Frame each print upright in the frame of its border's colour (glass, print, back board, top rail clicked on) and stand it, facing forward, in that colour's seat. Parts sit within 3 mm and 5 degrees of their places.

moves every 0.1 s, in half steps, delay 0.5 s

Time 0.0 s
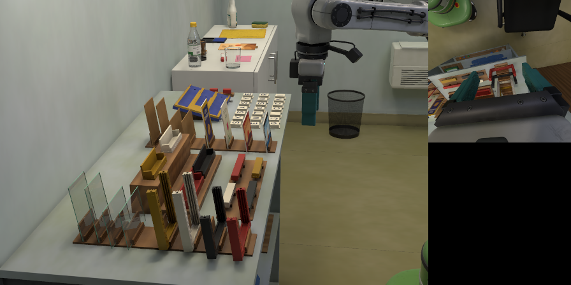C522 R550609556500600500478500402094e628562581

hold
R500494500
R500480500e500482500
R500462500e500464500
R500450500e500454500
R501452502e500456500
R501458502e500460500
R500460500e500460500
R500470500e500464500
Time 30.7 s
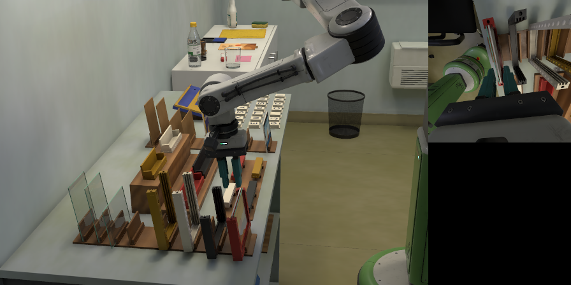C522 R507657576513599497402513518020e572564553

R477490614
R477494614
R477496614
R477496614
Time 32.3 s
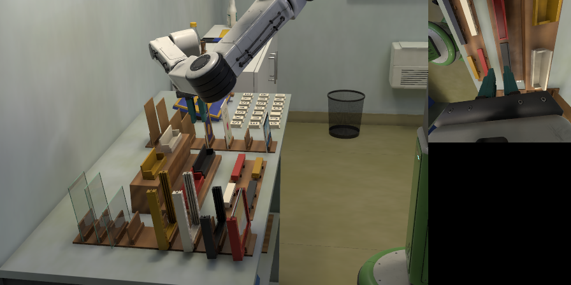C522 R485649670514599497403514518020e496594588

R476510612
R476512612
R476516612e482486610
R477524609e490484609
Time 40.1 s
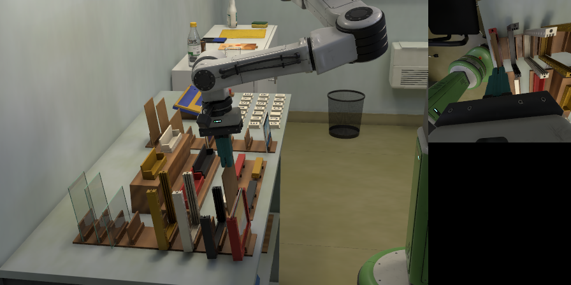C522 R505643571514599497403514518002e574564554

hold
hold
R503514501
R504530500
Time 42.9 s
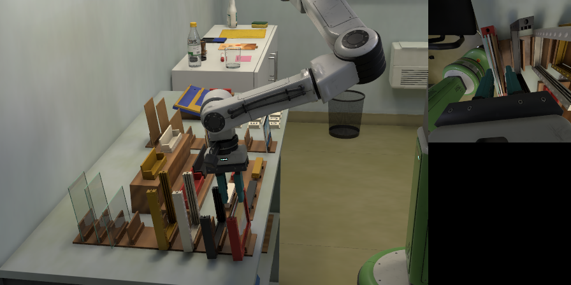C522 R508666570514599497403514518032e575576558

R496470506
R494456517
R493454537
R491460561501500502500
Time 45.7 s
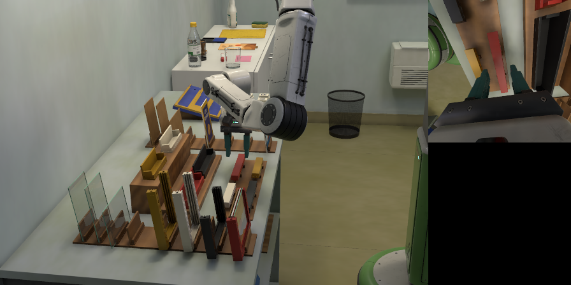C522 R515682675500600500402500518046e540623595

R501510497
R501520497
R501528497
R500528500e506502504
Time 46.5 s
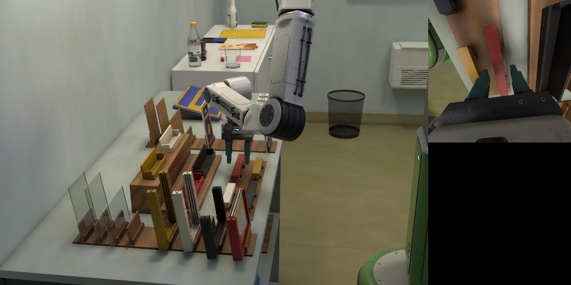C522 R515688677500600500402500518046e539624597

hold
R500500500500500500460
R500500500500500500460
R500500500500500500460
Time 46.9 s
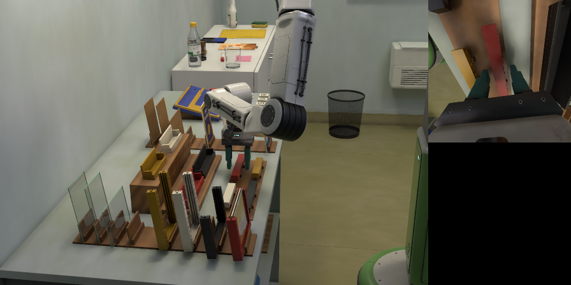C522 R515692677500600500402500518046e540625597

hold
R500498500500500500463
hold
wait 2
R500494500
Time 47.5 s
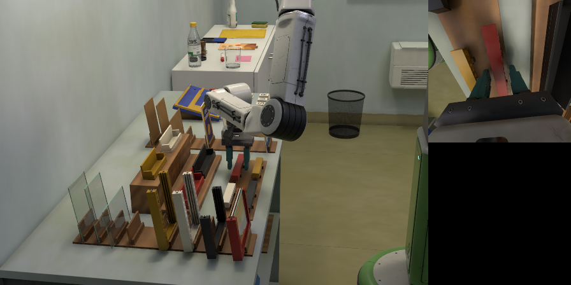C522 R515692677500600500402500518037e540625597

R500486500
R500472494
R498456484
R497448463e504480466
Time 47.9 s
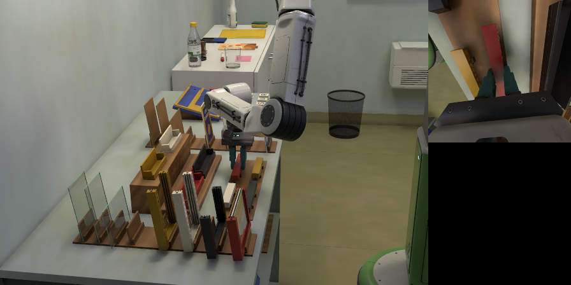C522 R515692677500600500402500518021e540625597

R493446436e512466446
R491448414499500498500e515450428
R489452404499500496500e521440421
R489456397499500496500e526432422
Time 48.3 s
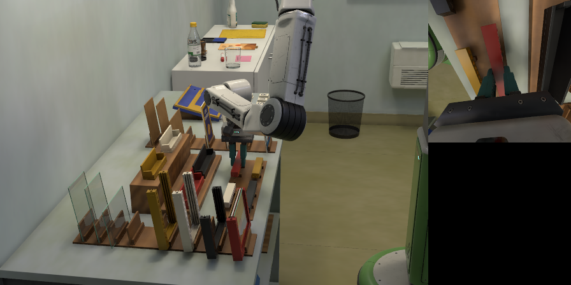C522 R515688676500600500402500518021e539624596

R490462395499500496500e531426424
R490464395498500494500e536424431
R490466395498500494500e539422438
R489468393500500494500e541418444
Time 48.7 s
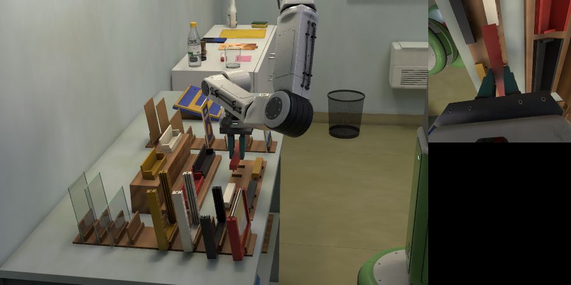C522 R513677661501600500402501518021e541617585

R491468392500500494500e543418449
R492466394498500494500e543418456
R496464394498500494500e544420464
R500464393e547418471
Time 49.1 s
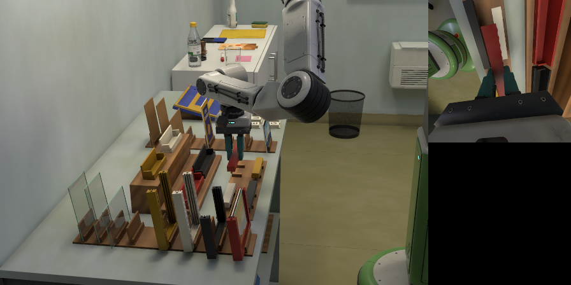C522 R511668639504600499402504518021e548602569

R501464395499500496500e549424477
R502466392499500496500
R502472392498500494500
R504484393
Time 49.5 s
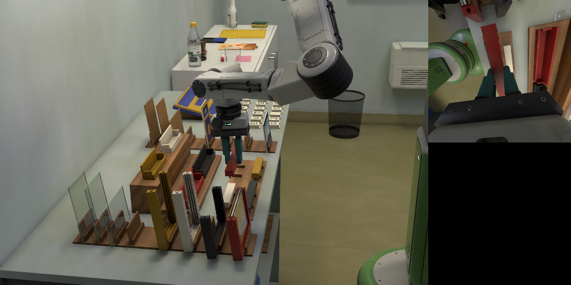C522 R510661616509600498402509518021e557584558

R507500395499500498500
R510516408499500498500
R512532429
R509536456
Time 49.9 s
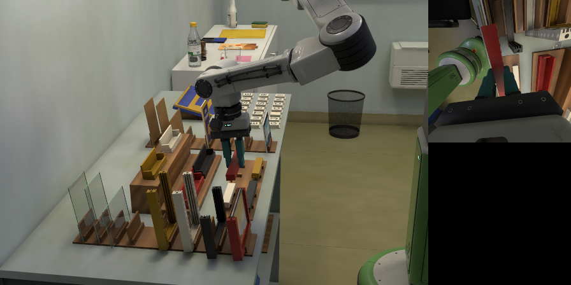C522 R510654594512599498402512518021e567568553

R507530478
R504518494
R502508499
hold
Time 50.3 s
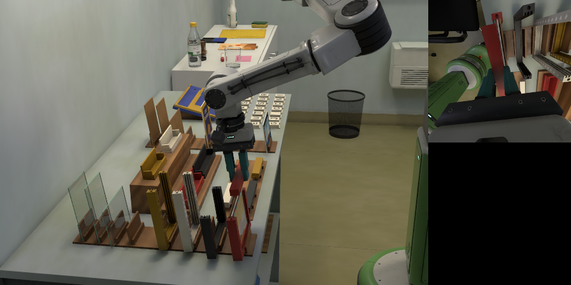C522 R512655573514599498403514518021e574560553

hold
hold
R489500504
R479504506
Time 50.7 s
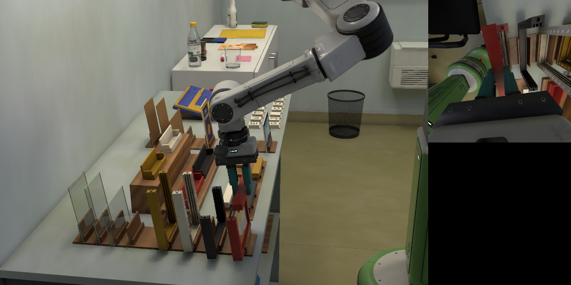C522 R514661569514599497403514518021e576562554

R476508505
R482508505
R491508504
R496508501
R500508500
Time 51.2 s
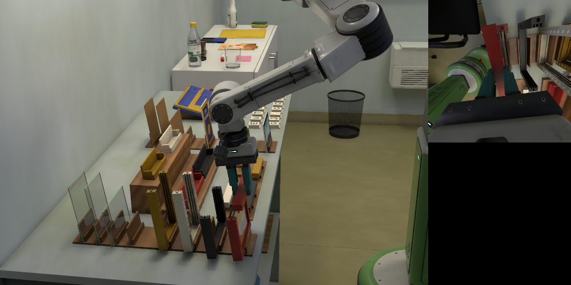C522 R513661569514599497403514518021e575563554

R500506500
R502508499
R502508499
R502508499
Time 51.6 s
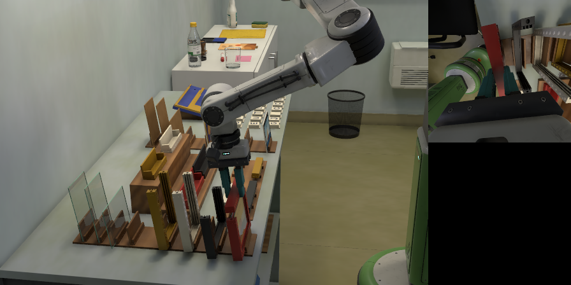C522 R509663570514599497403514518021e571565553

hold
R500502500
hold
hold
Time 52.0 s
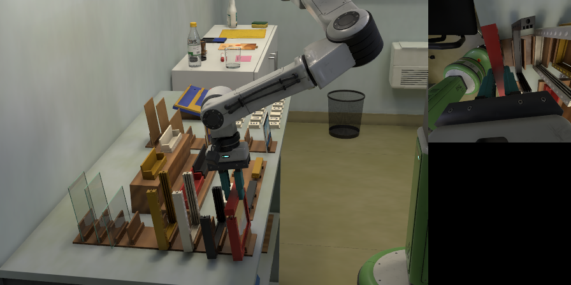C522 R509665570514599497403514518021e571566554

hold
R501504502
R503510501
R502514499
R504516499
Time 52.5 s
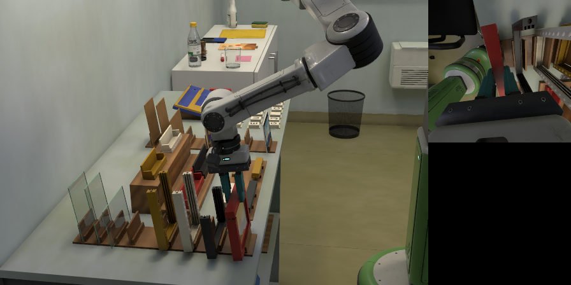C522 R509666570514599497403514518021e571567554

R506522500
R506526500
R506530500
hold
hold
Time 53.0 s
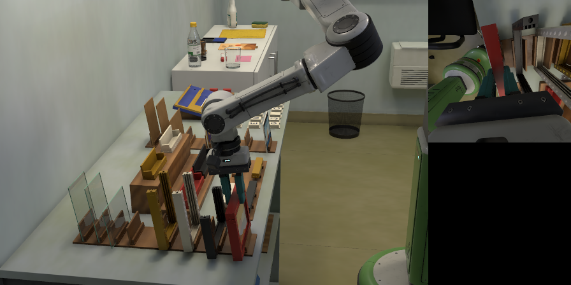C522 R509667570514599497403514518021e571568554

R504518500
R502504499
R500492500
R498478501
R495454504
R491436510
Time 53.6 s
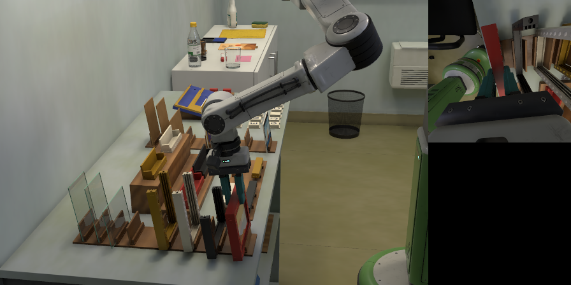C522 R509667570514599497403514518021e571568554

R489420521
R487412539
R486414559
R483424573
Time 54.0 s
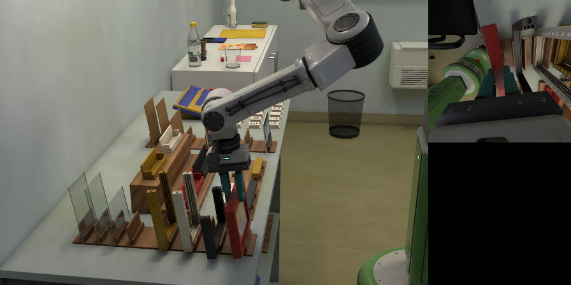C522 R509664570514599497403514518021e571567554

R478440583
R473454592503500501500
R466472596
R458488597
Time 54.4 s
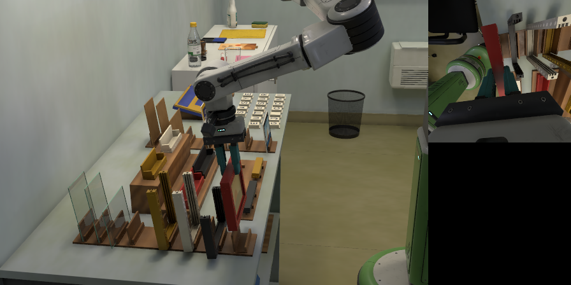C522 R506647576514599497403514518021e570558552

R451504596
R448514593
R448524588
R447532586
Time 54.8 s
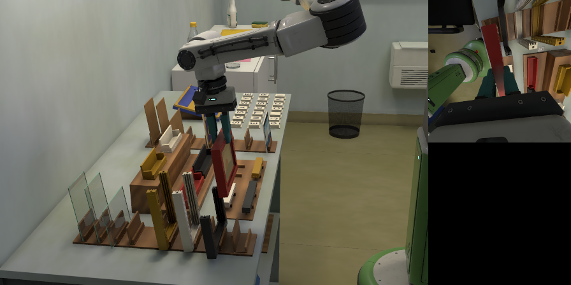C522 R501636594513599498402513518021e561555550

R449542579
R454550571
R469552553
R479548536501500502500
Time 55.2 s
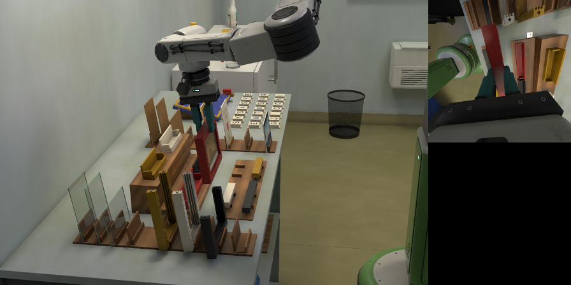C522 R490637614513599498403513518021e538563552

R489536517
R498524507
R501510502
hold
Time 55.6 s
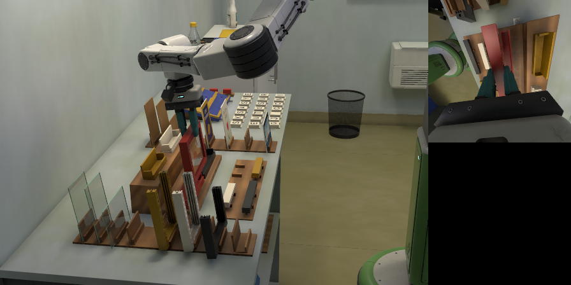C522 R480647630513599498403513518021e518573561

R500498500
hold
hold
R496500500
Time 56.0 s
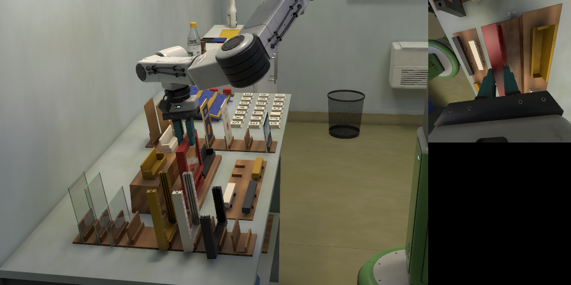C522 R478654633512599498402513518021e514579566

R492502501
R488504502
R488506502
R492508501
R498510501
R500510500
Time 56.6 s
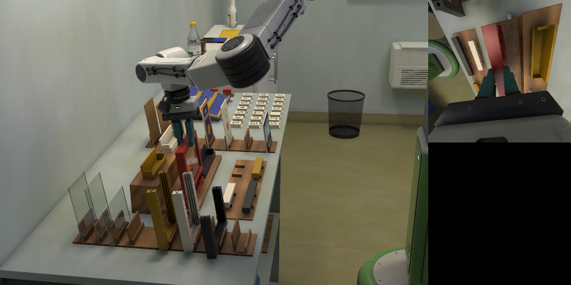C522 R478655633512599498402513518021e514580566

R502512499
R502512499
R502510499
hold
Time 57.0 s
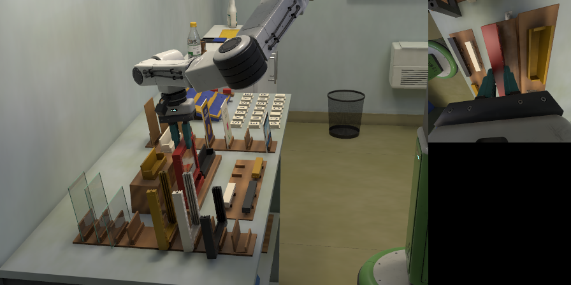C522 R476657633513599498402513518021e513580567

R500500500
hold
hold
R501504502
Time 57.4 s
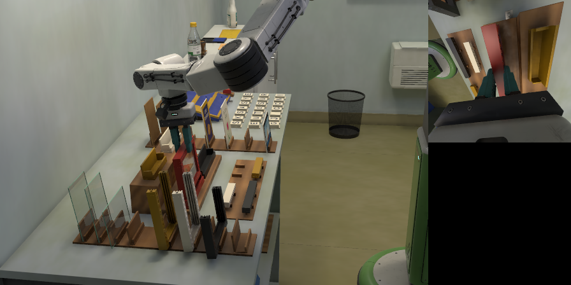C522 R476659633513599498402513518021e513582567

R503512501
R502514499
R502512499
R502512499
R502512499
hold
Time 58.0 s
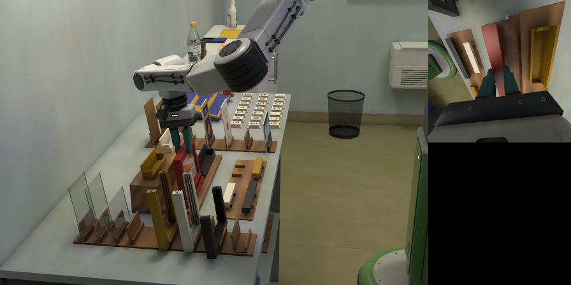C522 R476660633513599498402513518021e513582568

hold
R502506499500500500510
R502506499500500500509
hold
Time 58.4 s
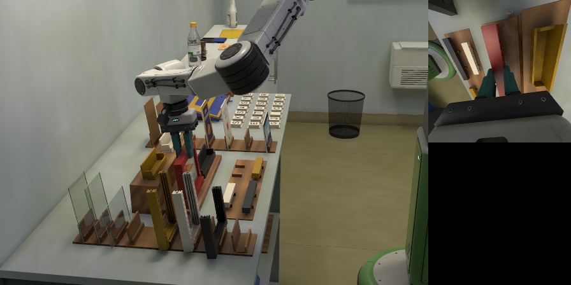C522 R477664633513599498402513518021e514584568

hold
hold
hold
R500494500
R498484501
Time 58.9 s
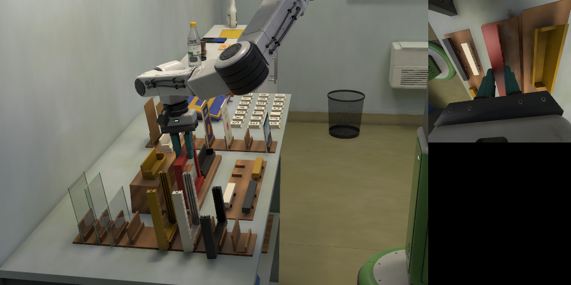C522 R477664633513599498402513518028e513584568

R494468500
R488452496
R474444482e489460487
R456444463
R440454444
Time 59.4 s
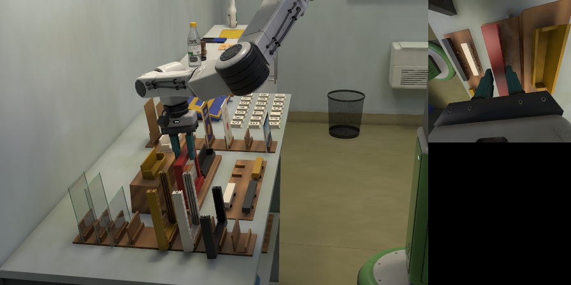C522 R477664633513599498402513518030e514584568

R428472429
R425490420
R425506415
R425514415499500498500
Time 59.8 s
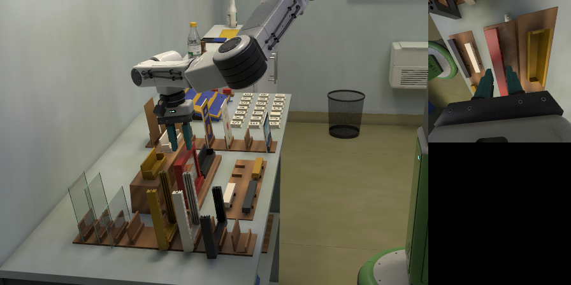C522 R474655632513599498402513518030e512579567

R425520415e478494510
R428524416e473498514
R429530416e471504520
R437538424
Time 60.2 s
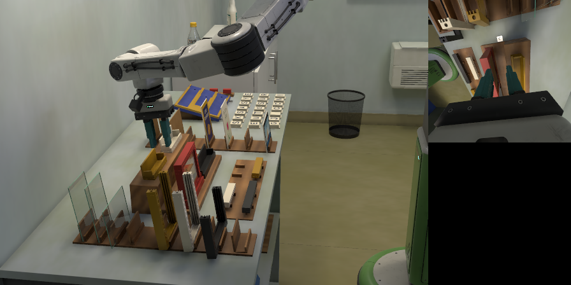C522 R460649617513599498402513518030e511572564

R449546434498500501500
R465552453
R484552474
R498548490
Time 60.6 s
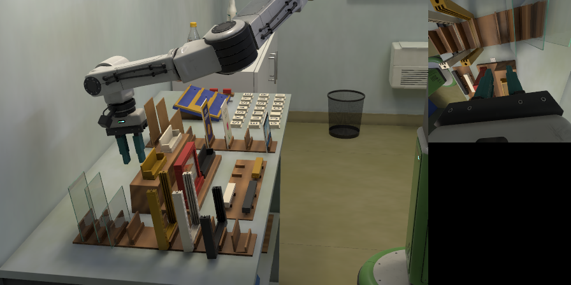C522 R444653599515599498403515518030e507571566

R503540497
R504532499
R504524499
R503516501
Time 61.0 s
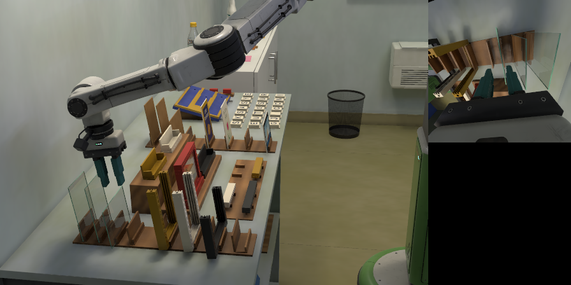C522 R433662585515599498403515517030e501575572

R501508502
hold
hold
R500498500500500500496
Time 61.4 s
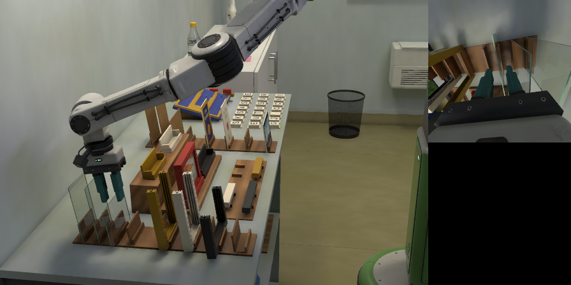C522 R433670583514599498403515518030e500580575

hold
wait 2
R500500500500500500496
hold
R501500502500500500496
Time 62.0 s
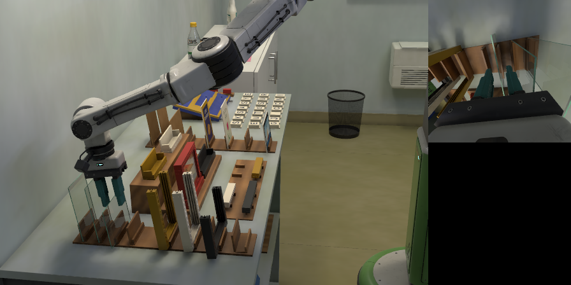C522 R433673583514599497403514518030e500582576

hold
R502500499500500500496
hold
R500498500500500500496
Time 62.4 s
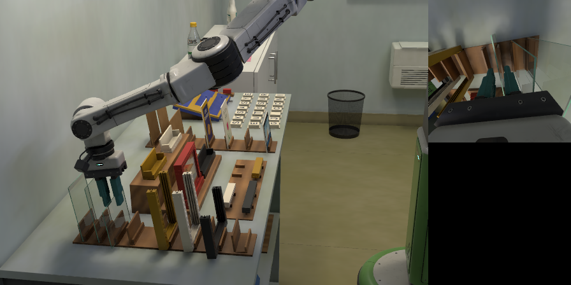C522 R433673583514599497403515518022e500582576

hold
R500498500500500500497
hold
R500500500500500500497
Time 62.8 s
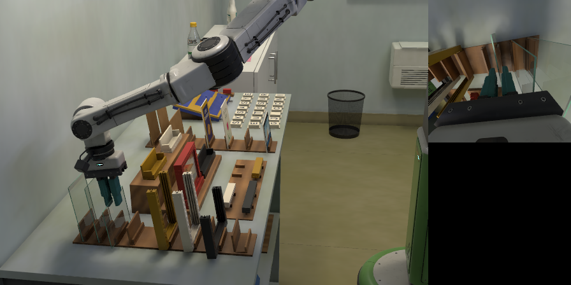C522 R434673583514599497403515518014e500582576

hold
R500498500
R500490500
R498478501
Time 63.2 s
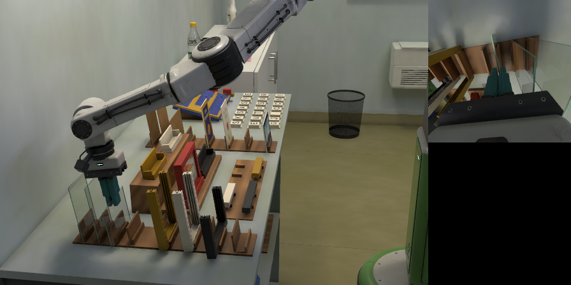C522 R433673583514599497403515518004e500582576

R498458501500500500506e501472485
R503440501
R516420496
R528408494
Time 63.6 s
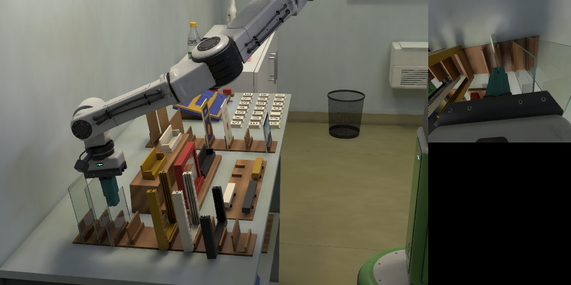C522 R433673583514599497403515518001e500582576

R540404491e542444452
R550406492
R560410488
R566416488
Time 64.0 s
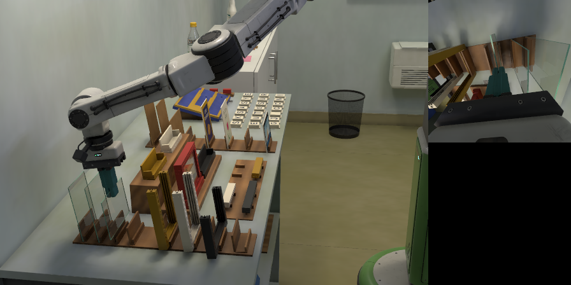C522 R433665583514599497403514518001e501577573

R576432486500500500500
R584446485e581468465
R594466482e592474467
R599482479e594478473
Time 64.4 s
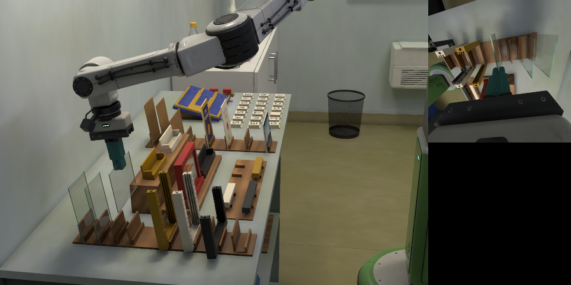C522 R441645582514599497403514518001e510566563

R604502480
R602514481
R596534483502500499500
R584544485
